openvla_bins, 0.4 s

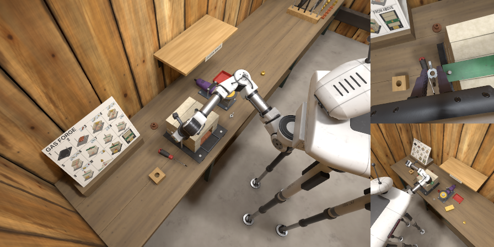R -54 60 1172, -38 20 91, 63 -66 41, 21. Base. Camera 1252, -1 -53 -85

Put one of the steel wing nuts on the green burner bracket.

148 107 133 128 130 130 29 128 128 128
